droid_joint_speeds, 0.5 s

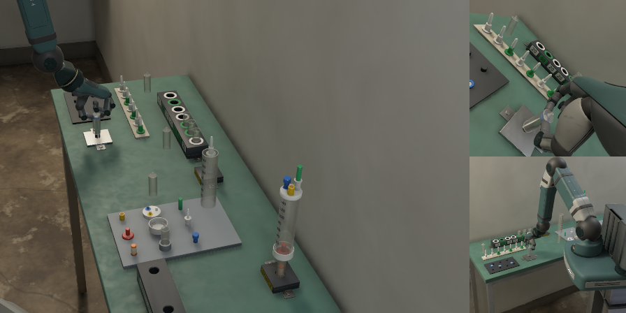R joints 63 43 128 -29 0, 283 -405 65, 0 0 -100, 46 -89 0, 7, tips 17 31 107, 21 61 109, 6 45 63. Torso joints 771. Base. Camera -1209 -820 980, 83 2 -56, 6 -100 6

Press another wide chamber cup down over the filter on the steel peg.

[0.00, 0.01, -0.01, -0.01, 0.00, 0.81, -0.004, -0.036, 0.011, -0.002, 0.042, 0.012, 0.000, -0.001, 0.008, 0.000, 0.000, 0.000, 0.000]
